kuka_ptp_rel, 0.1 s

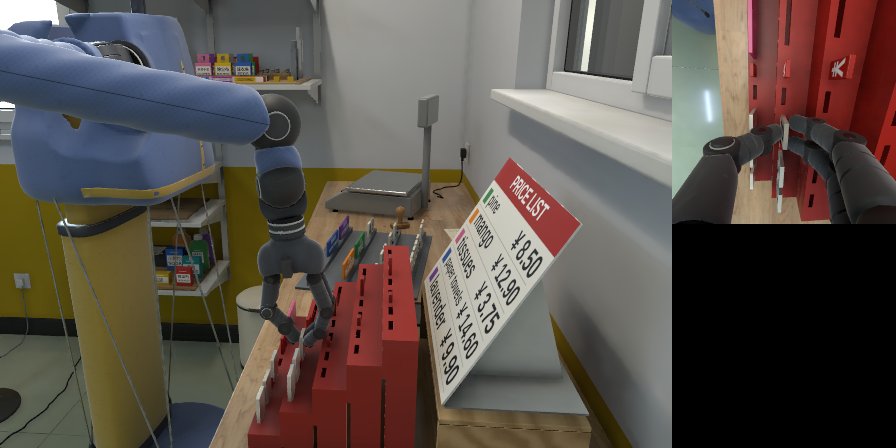R joints 110 73 -122 103 -71 1 110, 679 -601 119, 9 3 -100, 98 16 10, 6, tips 0 -13 177, 15 15 178, -15 15 177. Torso joints 834. Base. Camera 950 -1421 586, -23 92 -30, 97 24 -1

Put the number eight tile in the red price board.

PTP_REL {A1 0.63, A2 0.12, A3 0.55, A4 0.27, A5 -1.10, A6 0.40, A7 -0.32}
GRIP(24.7)
SET_thumb({thumb_x 0.0, thumb_y -5.8, thumb_z 0.0})
SET_index({index_x 0.0, index_y 4.7, index_z -0.1})
SET_middle({middle_x 0.0, middle_y 5.7, middle_z 0.9})
